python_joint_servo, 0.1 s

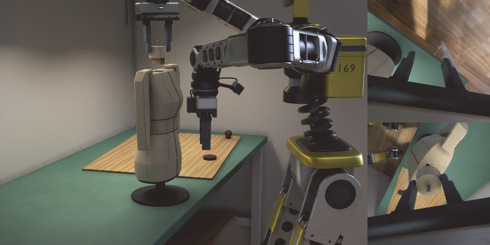R joints 119 7 -91 71 -63 101 -46, 435 14 429, 0 0 -100, 92 39 0, 46. L joints 103 59 -107 133 -89 81 -107, 320 200 206, 0 0 -100, 0 100 0, 52. Torso joints 454. Base. Camera 428 1486 524, -4 -98 -20, -100 4 0
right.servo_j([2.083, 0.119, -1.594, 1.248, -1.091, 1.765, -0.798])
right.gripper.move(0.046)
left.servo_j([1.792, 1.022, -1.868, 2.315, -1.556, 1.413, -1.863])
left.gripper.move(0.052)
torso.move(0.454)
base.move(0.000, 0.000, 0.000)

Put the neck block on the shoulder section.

right.servo_j([2.063, 0.130, -1.602, 1.282, -1.104, 1.739, -0.783])
right.gripper.move(0.036)
